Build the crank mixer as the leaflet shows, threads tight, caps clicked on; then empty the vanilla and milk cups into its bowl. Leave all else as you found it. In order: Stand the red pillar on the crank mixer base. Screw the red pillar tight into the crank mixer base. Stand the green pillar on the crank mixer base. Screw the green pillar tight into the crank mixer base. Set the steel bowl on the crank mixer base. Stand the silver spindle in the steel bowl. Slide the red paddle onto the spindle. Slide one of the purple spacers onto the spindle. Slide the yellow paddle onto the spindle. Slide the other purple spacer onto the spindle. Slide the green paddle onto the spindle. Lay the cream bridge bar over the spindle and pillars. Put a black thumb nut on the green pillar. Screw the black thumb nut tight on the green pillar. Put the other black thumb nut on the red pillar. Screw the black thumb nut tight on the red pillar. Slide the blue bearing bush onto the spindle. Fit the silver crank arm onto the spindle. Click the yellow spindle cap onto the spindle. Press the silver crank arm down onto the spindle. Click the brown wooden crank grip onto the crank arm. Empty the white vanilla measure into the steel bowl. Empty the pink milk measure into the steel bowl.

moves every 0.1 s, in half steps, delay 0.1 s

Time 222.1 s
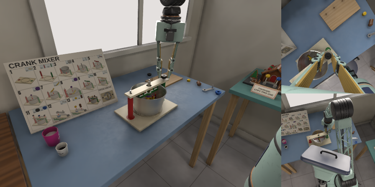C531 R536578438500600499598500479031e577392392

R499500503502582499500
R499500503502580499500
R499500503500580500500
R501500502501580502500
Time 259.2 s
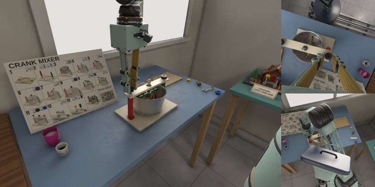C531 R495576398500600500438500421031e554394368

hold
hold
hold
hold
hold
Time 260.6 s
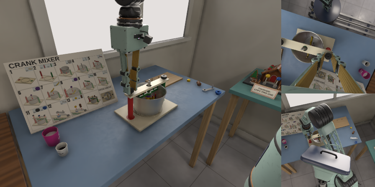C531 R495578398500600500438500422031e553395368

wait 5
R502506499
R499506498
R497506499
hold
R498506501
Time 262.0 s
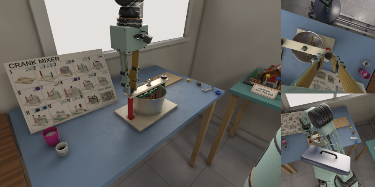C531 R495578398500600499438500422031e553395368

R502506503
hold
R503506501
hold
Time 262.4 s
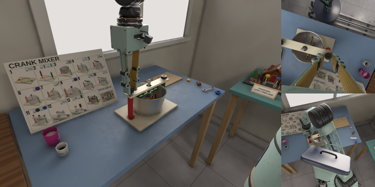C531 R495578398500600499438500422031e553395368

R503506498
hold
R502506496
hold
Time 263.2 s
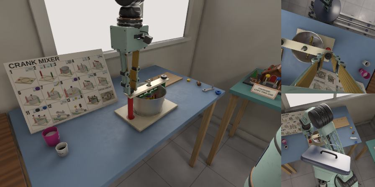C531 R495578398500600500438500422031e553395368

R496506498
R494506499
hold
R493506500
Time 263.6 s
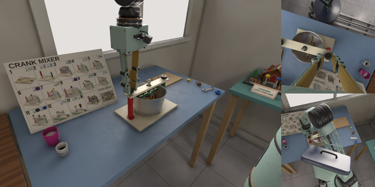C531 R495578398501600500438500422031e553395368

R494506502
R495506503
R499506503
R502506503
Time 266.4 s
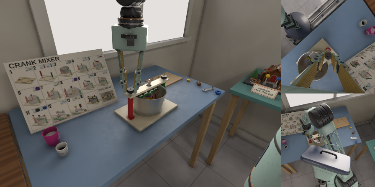C531 R495578398499600500403499526031e554395368

R500500500500580500500
R500500500500580500500
R498500501500580500500
R498500501498582501500
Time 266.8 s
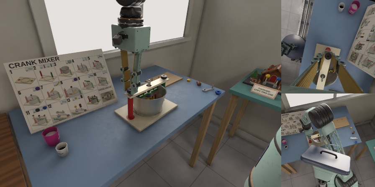C531 R495578398499600500430500571031e554395368

R498500501498580501500
R498500501500580500500
R498500501500580500500
R498500501500582500500
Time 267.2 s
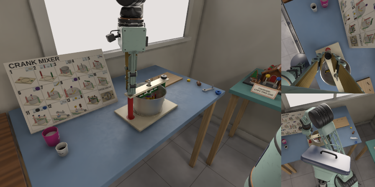C531 R495578398499600500483500598031e554395368

R499500503498582501500
R498500501498580501500
R499500503498580501500
R498500501498582501500
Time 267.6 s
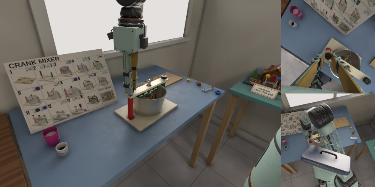C531 R495578398499600500542500591031e554395368

R499500503498582501500
R499500503498580501500
R499500503498580501500
R499500503498580501500
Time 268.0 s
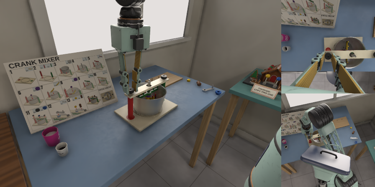C531 R495578398500600500590500544031e553395368

R499500503499582503500
R499500503499582503500
R499500503499582503500
R499500503499580503500
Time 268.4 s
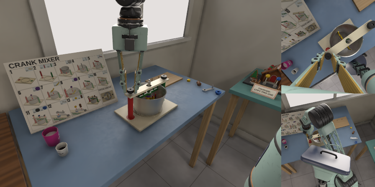C531 R495578398500600500600500492031e553395368

R499500503501580502500
R500500504501580502500
R500500504501580502500
R499500503500580500500
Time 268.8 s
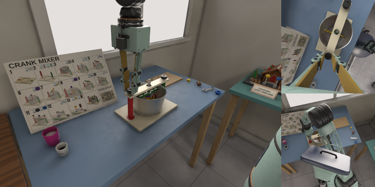C531 R495578398499600500572500431031e553395368

R501500502500580500500
R501500502501582502500
R501500502500582500500
R501500502500582500500
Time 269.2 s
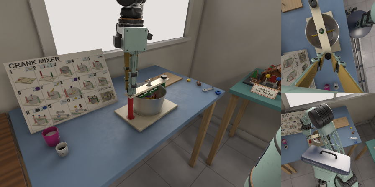C531 R495578398499600500520500402031e554395368

R501500502500580500500
R501500502500574500500
R501500502500546500500
R501500502500518500500
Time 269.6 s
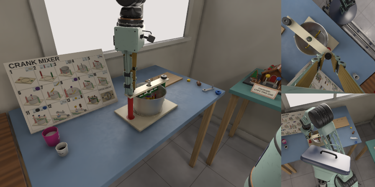C531 R495578398499600500472500404031e554395368

hold
hold
R500500500
hold
hold
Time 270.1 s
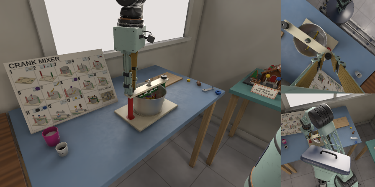C531 R495578398499600500469500405031e554395368

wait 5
R500500500500500500510
hold
hold
hold
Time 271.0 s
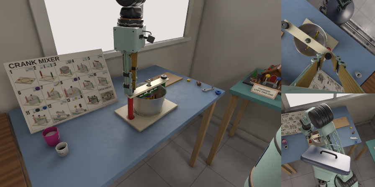C531 R495578398499600500469500405041e553395368

hold
R500500500500482500500
R500500500500452500500
R500500500500432500500
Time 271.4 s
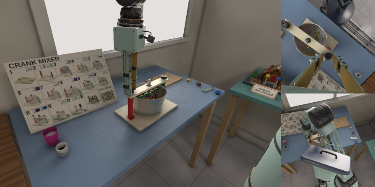C531 R495578398499600500474500404041e553395368

R501500502500424500500
R501500502500420500500
R500500500502418499500
R500500500502420499500
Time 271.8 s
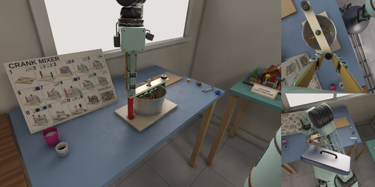C531 R495578399499600500535500406041e554395368

R500500500500420500500
R500500500500418500500
R500500500500418500500
R500500500500418500500
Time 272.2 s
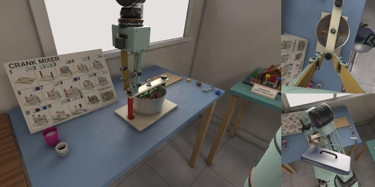C531 R495578399499600500578500437041e553395368

R500500500500420500500
R500500500501420502500
R500500500503418501500
R500500500502418499500
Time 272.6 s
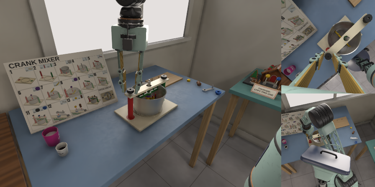C531 R495578398499600500600501500041e554395368

R499500498500418500500
R500500500500420500500
R501500502500420500500
R500500500502420499500
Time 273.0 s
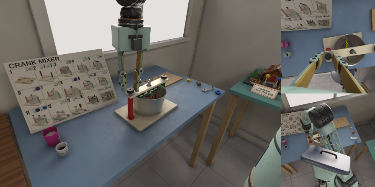C531 R495578398499600500582501558041e554395368

R500500500502418499500
R499500498500418500500
R500500500500420500500
R501500502501420502500
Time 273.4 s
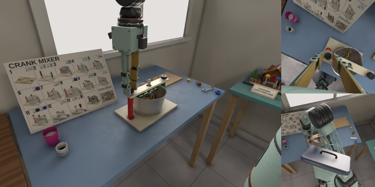C531 R495578398499600500534500594041e553395368

R500500500501420502500
R500500500500418500500
R500500500502418499500
R500500500502428499500
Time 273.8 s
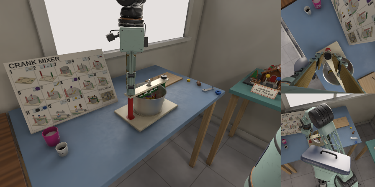C531 R495578398499600500474500597041e554395368

R500500500500448500500
R500500500500466500500
R500500500500472500500
R500500500500474500500
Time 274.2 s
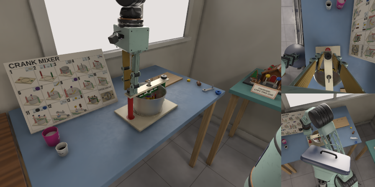C531 R495578398499600500443500582041e553395368

R500500500500474500500
R500500500500474500500
R500500500500472500500
R500500500500458500500
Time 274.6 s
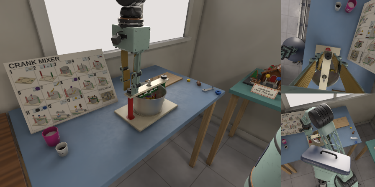C531 R495578398499600500426500567041e553395368

R500500500501438502500
R500500500501424502500
R500500500502418499500
R500500500502418499500
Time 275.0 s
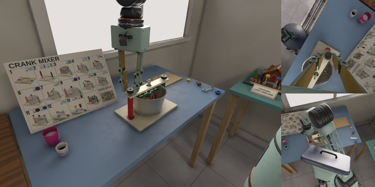C531 R495578398499600500403499526041e554395368

R500502500500418500500
R501500502500420500500
R500500500500420500500
R499500498500420500500
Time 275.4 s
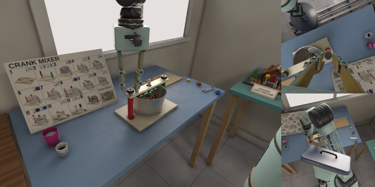C531 R495578399499600500404499473041e553395368

R500500500501418502500
R500500500501430502500
R500500500500460500500
hold
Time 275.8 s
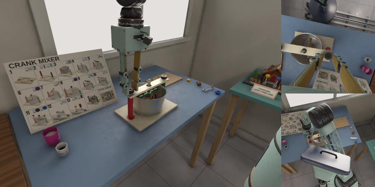C531 R495578398499600500437499422041e554395368

hold
R500498500500500500478
hold
R500500500
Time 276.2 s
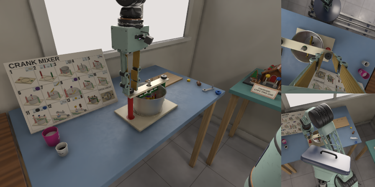C531 R495578398499600500439499421041e553395368

hold
hold
hold
R500500500500510500500
